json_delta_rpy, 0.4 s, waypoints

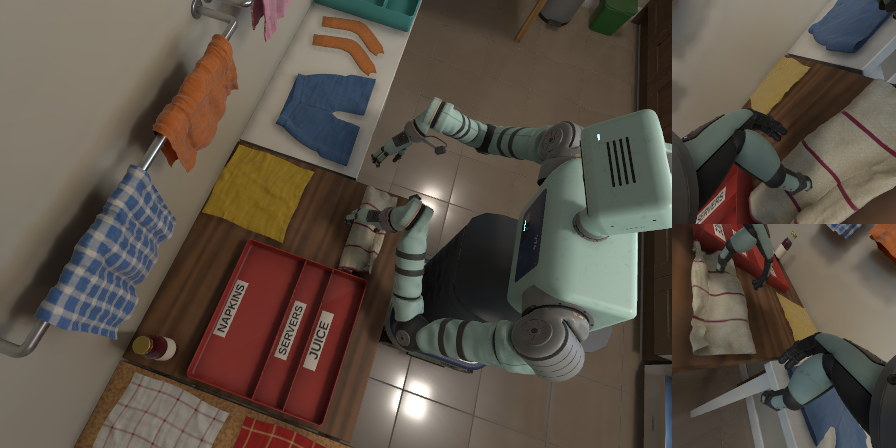R 468 -198 78, 8 2 -100, 80 60 8, 43, tips 13 11 104, 18 67 105, 4 68 105. L 474 13 58, 4 1 -100, -100 0 -4, 64, tips 13 -1 104, 18 -77 105, 3 -77 105. Base. Camera 501 429 1024, 4 -38 -92, -95 -31 8

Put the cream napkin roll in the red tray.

{"right": {"position": {"x": 0.8, "y": -35.5, "z": 9.1}, "rotation": {"roll": -1.5, "pitch": 4.4, "yaw": 17.5}, "thumb": {"thumb_x": 0.1, "thumb_y": 0.2, "thumb_z": 0.0}, "index": {"index_x": 0.0, "index_y": -0.3, "index_z": 0.0}, "middle": {"middle_x": 0.0, "middle_y": 0.1, "middle_z": 0.0}}, "left": {"position": {"x": 4.2, "y": -7.7, "z": -14.8}, "rotation": {"roll": 0.0, "pitch": 2.0, "yaw": 0.0}, "thumb": {"thumb_x": 0.1, "thumb_y": -0.6, "thumb_z": 0.0}, "index": {"index_x": 0.0, "index_y": -0.2, "index_z": 0.0}, "middle": {"middle_x": 0.0, "middle_y": -0.2, "middle_z": 0.0}}, "base": {"forward": 0.1, "left": 0.1, "turn_left": 0.0}}
